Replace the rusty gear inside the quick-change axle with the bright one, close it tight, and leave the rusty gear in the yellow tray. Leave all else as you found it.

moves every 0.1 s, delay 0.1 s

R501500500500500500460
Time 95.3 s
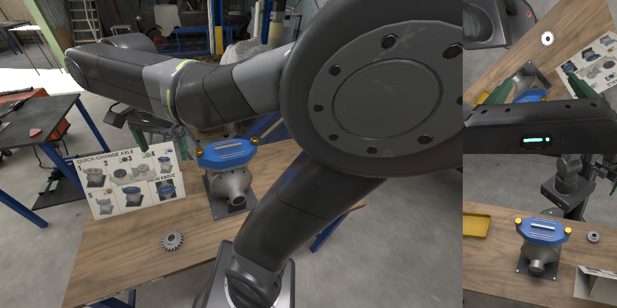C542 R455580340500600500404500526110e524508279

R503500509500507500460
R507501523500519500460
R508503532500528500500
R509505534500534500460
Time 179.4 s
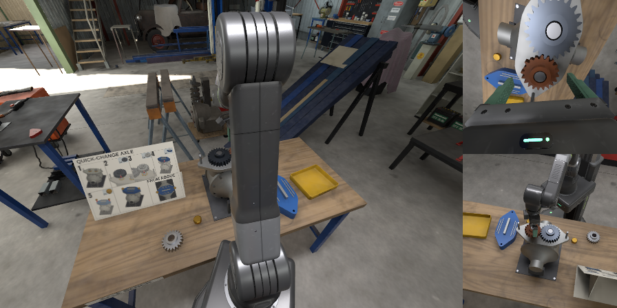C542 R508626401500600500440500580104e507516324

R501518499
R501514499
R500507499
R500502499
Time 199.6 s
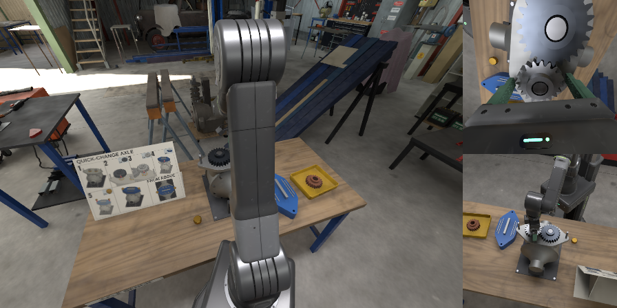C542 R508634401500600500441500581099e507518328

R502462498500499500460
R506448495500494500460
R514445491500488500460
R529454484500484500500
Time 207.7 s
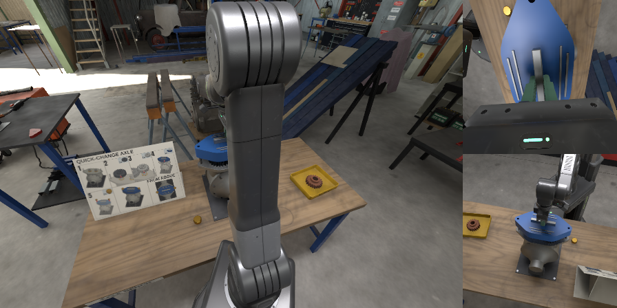C542 R497612397500600500469500595014e506513314

hold
hold
hold
R500495498
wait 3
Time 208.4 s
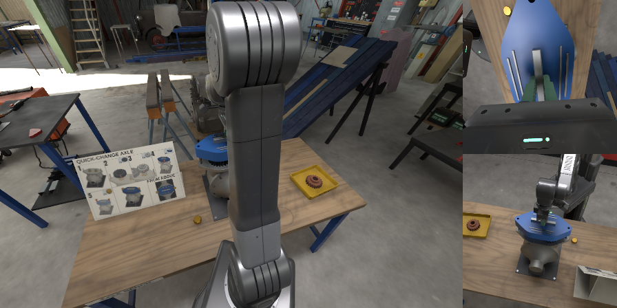C542 R497612397500600500469500595014e506513314

R501502498
R501509498
R501512498
R501512499
R500512499
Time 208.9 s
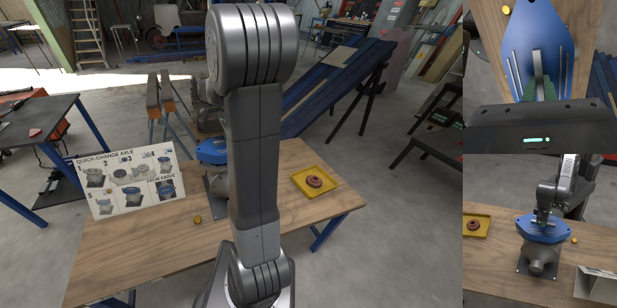C542 R497617397500600500469500595014e505514316

R500511498
R500509498
R501509498500500500526
R501505499
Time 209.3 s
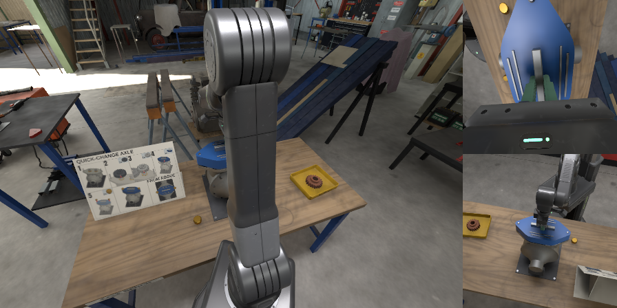C542 R497623397500600500469500595014e505515319

hold
hold
hold
hold
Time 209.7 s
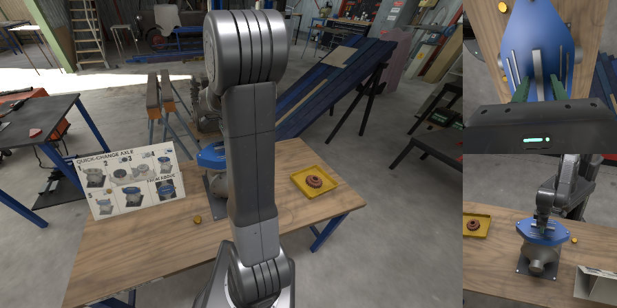C542 R497624397500600500469500595040e504515320

hold
hold
R501485499
R502469497500498500516
R509458491500491500500
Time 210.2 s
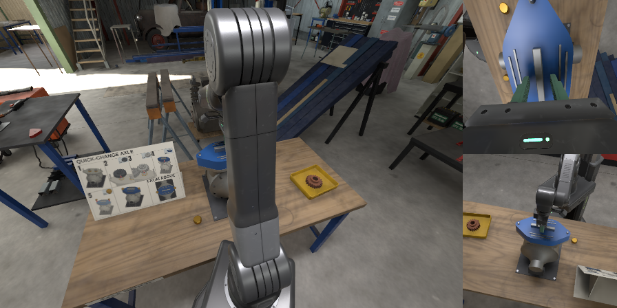C542 R497618397500600500468500595040e506514316

R518457483500483500500
R530469472500477500500
R540485464500474500500
R543502461500471500500
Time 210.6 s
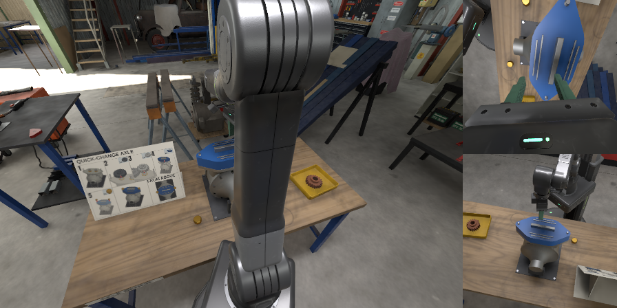C542 R509605386500600500440500580056e512509301

R542515462500469500500
R538529466500467499500
R533540471500465499500
R527547476499465499500
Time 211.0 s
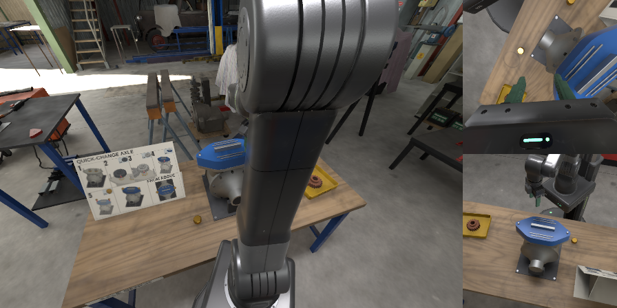C542 R525616372499600501409499541056e515508294

R523551479499465499500
R520553482500464499500
R518555484500465500500
R516556486500466500500
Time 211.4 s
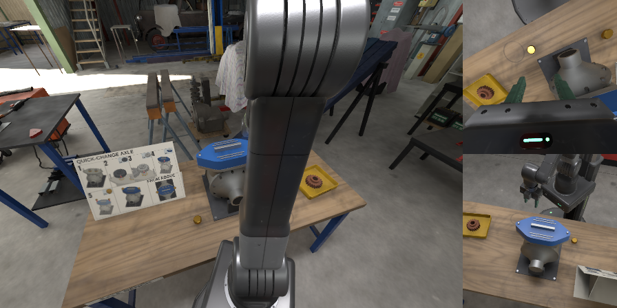C542 R535639364499600500401499489056e517510307

R514556487501466500500
R511557489501468499500
R509557491500471499500
R507556493500474500500
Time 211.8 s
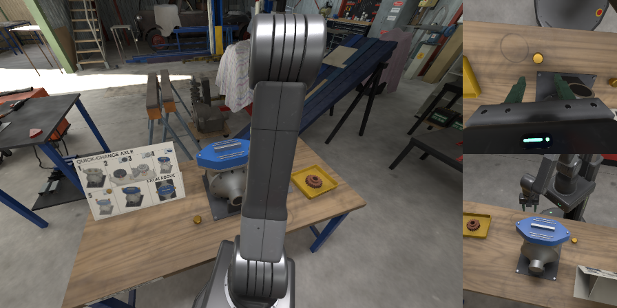C542 R540665359500600500417500445056e521520332

R505552495501478500500
R503543496501484500500
R501531498500490500500
R500516499500495499500
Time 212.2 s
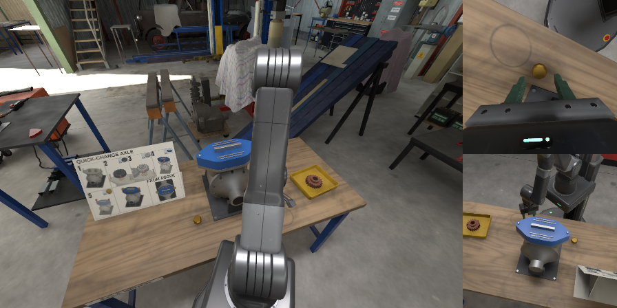C542 R541684357499600500433499425056e525534354

hold
hold
hold
R500500500
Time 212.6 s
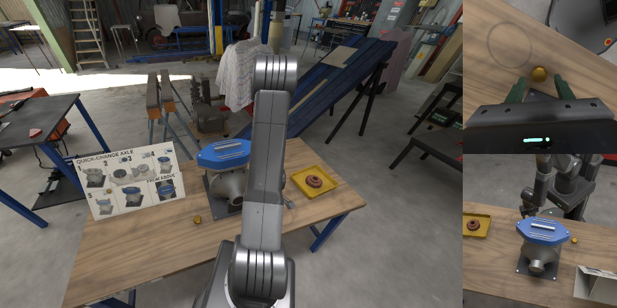C542 R541685357500600500434500424056e524536355

hold
R500503500
R500510500
R500516501
R500519500
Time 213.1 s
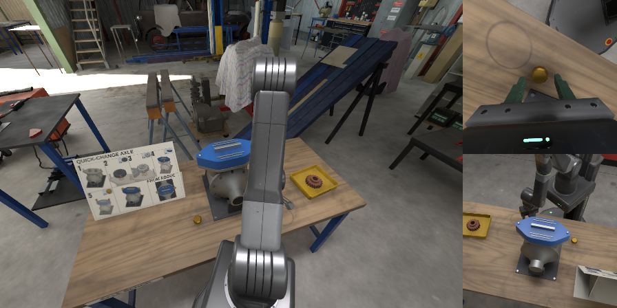C542 R541688358500600500434500425056e525540360

R500518499
R500515499
R500510500
hold
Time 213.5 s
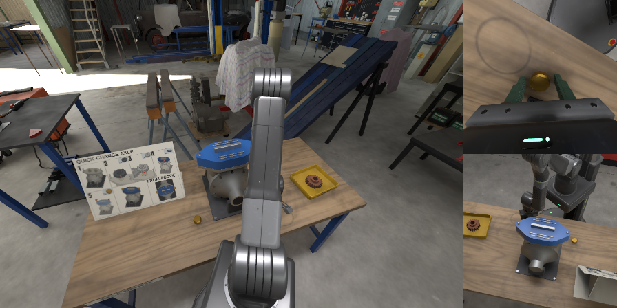C542 R541696358500600500434500425056e526547366

hold
R499499498500500500460
R500499499500500500460
R500499499500500500460
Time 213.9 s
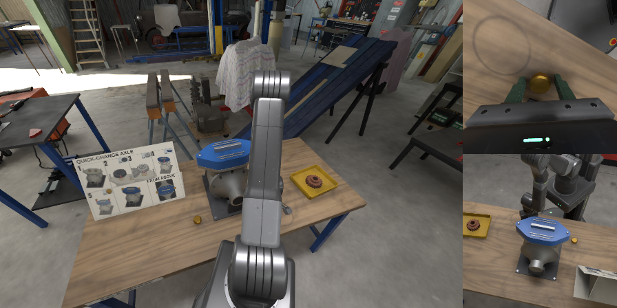C542 R541696358500600500434500425056e525547366

hold
R500500499500500500460
R500500499500500500490
R500500499500500500490
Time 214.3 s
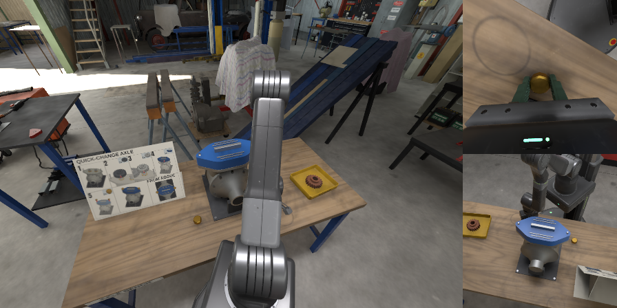C542 R541696358500600500434500425037e526547366

R500500499500500500490
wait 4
R500493499
R500483500500499500500
R500467501501492500500
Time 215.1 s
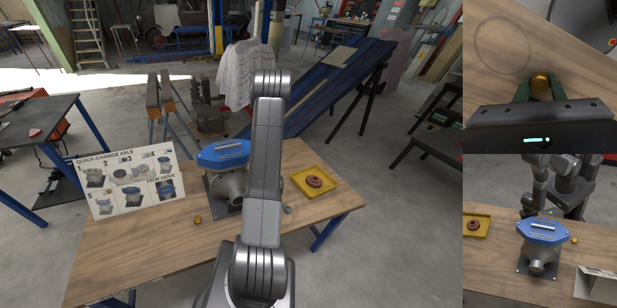C542 R541693358500600500435500424037e525543363

R500453503501485500500
R500444506500478500500
R500441510499473500500
R500441514500470500500
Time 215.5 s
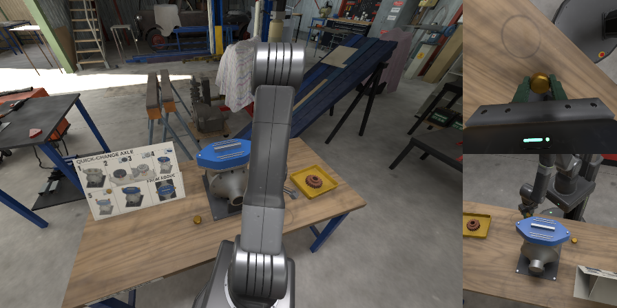C542 R541670361500600500461500408037e522524339

R500441518500468500500
R499442521500466500500
R499443523500465500500
R498445524500464500500
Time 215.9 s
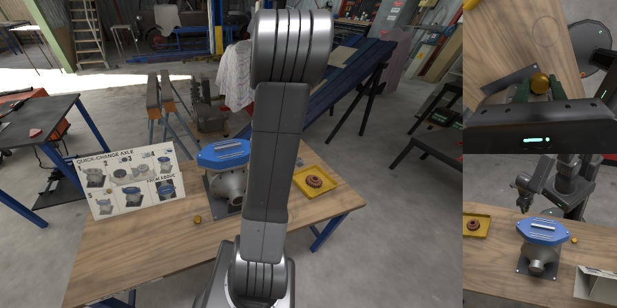C542 R541645370500600500511500401037e519513317

R498446526500464500500
R496447528500464500500
R494448529500464501500
R491449532500465501500
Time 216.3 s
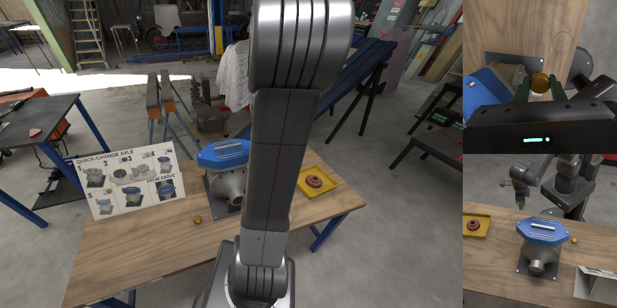C542 R539622382500600500562500421037e517511308

R487453535500466500500
R481465540500468500500
R476480544500470500500
R477505539500474500500
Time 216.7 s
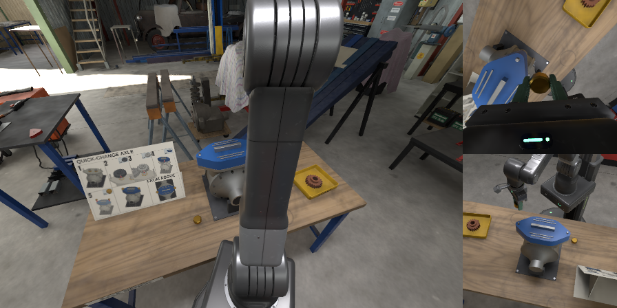C542 R531606399500600500591500460037e515513315

R482526528500479500500
R490531514501486501500
R497525504501492501500
R500514499
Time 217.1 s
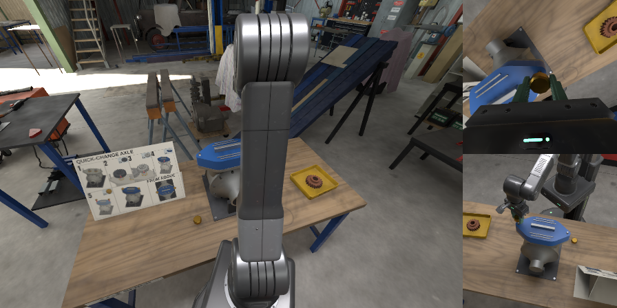C542 R526617407500600499598500482037e514517325

hold
hold
hold
R500501498
R500504497
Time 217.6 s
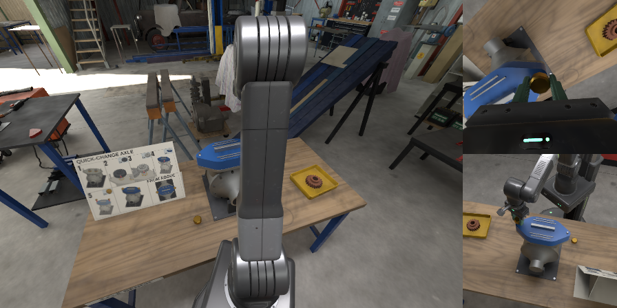C542 R526619407500600500598500482037e514517326

R500505497
R500504498
R500502499
R500502499500504500500
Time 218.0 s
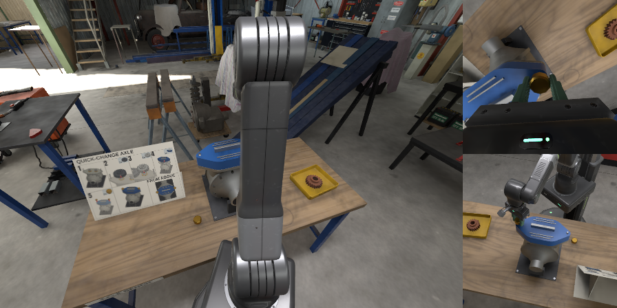C542 R526621407500600500598500482037e514517327

R500500498500525500500
R500500498500547500500
R500500498500557500500
R500500498500559500500
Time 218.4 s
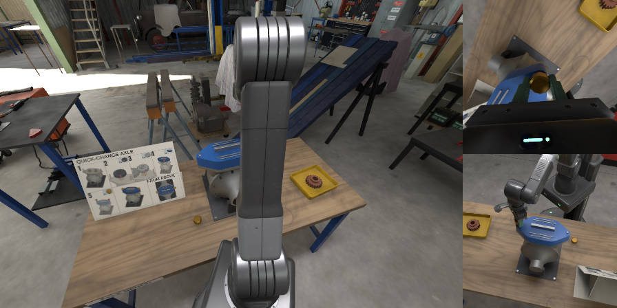C542 R526621407500600500572500431037e514517327

R500500498500560500500
R500500498500560500500
R500500498500559500500
R500500498500559500500
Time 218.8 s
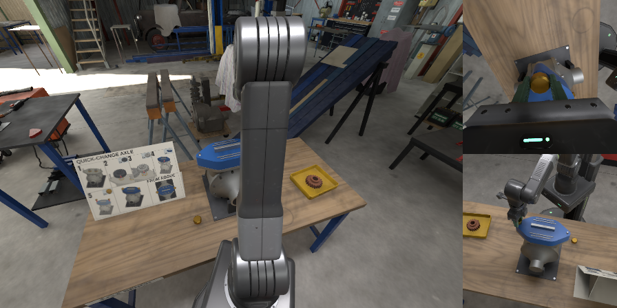C542 R526621407500600500491500400037e514517327

R500500498500560500500
R500500498499560500500
R500500498499559500500
R500500498499559500500
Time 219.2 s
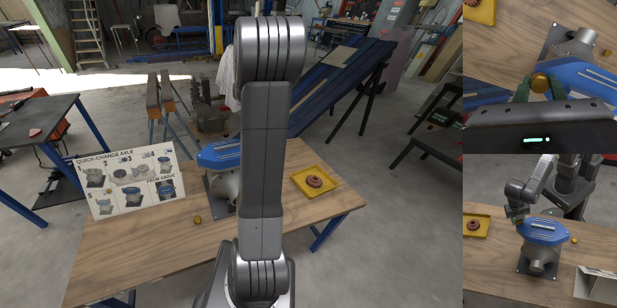C542 R526621407500600500417500445037e514517327

R500500498499559500500
R500500498499560500500
R500500498499560500500
R500500498499559500500
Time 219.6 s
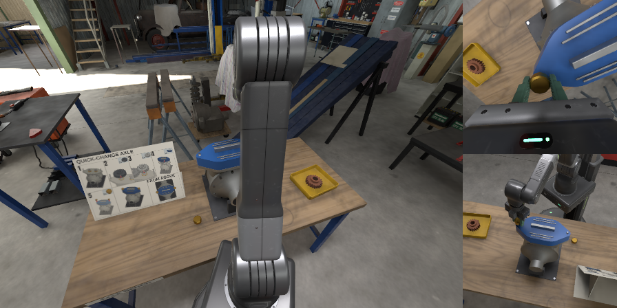C542 R526621407500600500405500531037e514517327

R500500498500559500500
R500500498500560500500
R500500498500560501500
R500500498500559501500
